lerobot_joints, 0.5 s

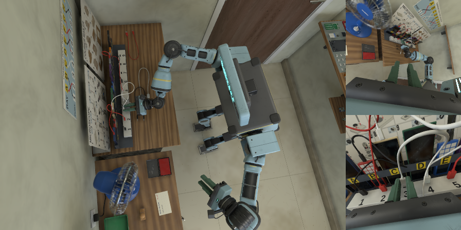R joints 128 24 -124 98 11 -70 -62, 698 -148 69, 95 -9 -29, -10 -100 0, 15. L joints 108 65 -15 99 121 -99 -140, 430 344 430, 39 -75 -53, -35 -66 67, 22. Torso joints 355. Base. Camera 669 304 1436, -17 -25 -95, -97 22 11
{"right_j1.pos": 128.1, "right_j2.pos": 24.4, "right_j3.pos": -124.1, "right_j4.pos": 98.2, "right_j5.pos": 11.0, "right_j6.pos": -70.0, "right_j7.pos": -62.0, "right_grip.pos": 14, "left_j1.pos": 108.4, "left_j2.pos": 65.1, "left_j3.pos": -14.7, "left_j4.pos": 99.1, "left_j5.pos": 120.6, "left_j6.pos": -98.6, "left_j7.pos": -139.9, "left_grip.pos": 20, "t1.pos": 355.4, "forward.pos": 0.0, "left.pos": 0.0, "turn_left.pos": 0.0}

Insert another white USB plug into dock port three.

{"right_j1.pos": 126.8, "right_j2.pos": 24.0, "right_j3.pos": -124.3, "right_j4.pos": 97.2, "right_j5.pos": 10.0, "right_j6.pos": -69.8, "right_j7.pos": -61.4, "right_grip.pos": 0, "left_j1.pos": 108.4, "left_j2.pos": 65.0, "left_j3.pos": -14.9, "left_j4.pos": 98.9, "left_j5.pos": 120.4, "left_j6.pos": -98.6, "left_j7.pos": -140.0, "left_grip.pos": 20, "t1.pos": 355.3, "forward.pos": 0.0, "left.pos": 0.0, "turn_left.pos": 0.0}
